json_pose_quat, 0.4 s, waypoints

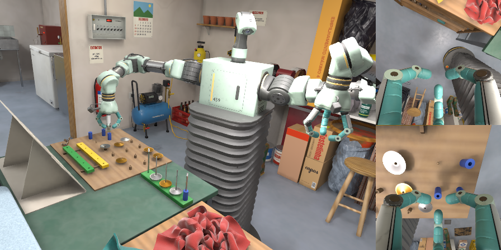R 329 -492 885, 0 0 -100, -69 -73 0, 31, tips 0 -24 133, 21 12 132, -20 12 133. L 324 420 1119, 0 0 -100, 64 -77 0, 31, tips 0 23 132, 20 -12 133, -20 -12 133. Base. Camera 1163 463 1410, -80 -49 -36, -54 84 8
{"right": {"position": [0.329, -0.492, 0.885], "rotation": [0.001, -0.929, 0.370, -0.001], "gripper": 0.031, "thumb": [0.000, -0.024, 0.133], "index": [0.021, 0.012, 0.132], "middle": [-0.020, 0.012, 0.133]}, "left": {"position": [0.324, 0.420, 1.119], "rotation": [0.002, -0.941, -0.340, 0.000], "gripper": 0.031, "thumb": [0.000, 0.023, 0.132], "index": [0.020, -0.012, 0.133], "middle": [-0.020, -0.012, 0.133]}, "base": [0.000, 0.000, 0.000]}

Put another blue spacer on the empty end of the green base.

{"right": {"position": [0.331, -0.491, 0.857], "rotation": [0.000, -0.929, 0.370, -0.001]}, "left": {"position": [0.323, 0.420, 1.119]}}
